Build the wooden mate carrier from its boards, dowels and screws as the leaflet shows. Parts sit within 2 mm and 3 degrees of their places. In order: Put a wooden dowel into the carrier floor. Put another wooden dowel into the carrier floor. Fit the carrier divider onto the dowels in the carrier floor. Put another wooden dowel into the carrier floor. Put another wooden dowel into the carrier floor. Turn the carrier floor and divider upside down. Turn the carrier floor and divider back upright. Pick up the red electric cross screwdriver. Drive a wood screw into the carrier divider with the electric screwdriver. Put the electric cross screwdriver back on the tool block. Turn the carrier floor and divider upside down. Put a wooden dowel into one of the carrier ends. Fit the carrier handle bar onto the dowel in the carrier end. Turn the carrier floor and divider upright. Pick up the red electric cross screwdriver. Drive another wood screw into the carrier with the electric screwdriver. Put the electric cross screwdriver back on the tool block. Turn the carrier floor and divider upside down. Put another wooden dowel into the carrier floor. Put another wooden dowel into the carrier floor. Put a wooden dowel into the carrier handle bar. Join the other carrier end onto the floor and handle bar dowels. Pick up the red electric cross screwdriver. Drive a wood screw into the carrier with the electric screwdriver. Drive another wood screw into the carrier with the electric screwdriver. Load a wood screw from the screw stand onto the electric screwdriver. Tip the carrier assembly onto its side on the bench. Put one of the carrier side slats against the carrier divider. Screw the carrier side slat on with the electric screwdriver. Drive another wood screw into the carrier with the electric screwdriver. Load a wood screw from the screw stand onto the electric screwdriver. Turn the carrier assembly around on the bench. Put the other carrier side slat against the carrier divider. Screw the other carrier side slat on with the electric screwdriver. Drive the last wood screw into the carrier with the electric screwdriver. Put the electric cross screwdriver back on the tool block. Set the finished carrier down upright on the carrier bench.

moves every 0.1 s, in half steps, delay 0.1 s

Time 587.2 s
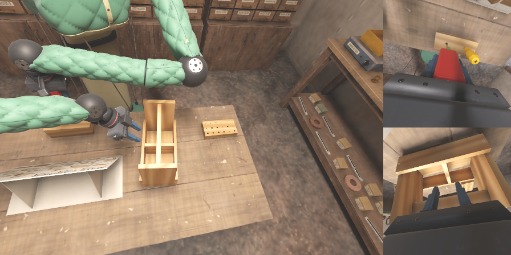C559 R469670339558581504494500600040e336570287 L392664367500600500401500483042e515620383

R499492504
hold
hold
hold
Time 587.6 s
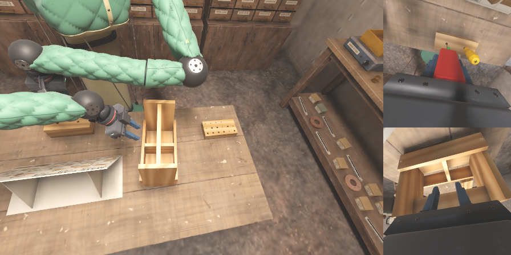C559 R468668339558581504494500600040e335569287 L392664367500600500401500483042e515620383

hold
R503498506
R505498507 L503496506
hold
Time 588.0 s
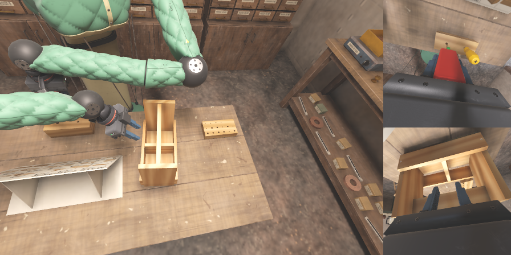C559 R469669339558581504494500600040e336570287 L392664368500600500401500483042e515620383

hold
hold
hold
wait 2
L501504504
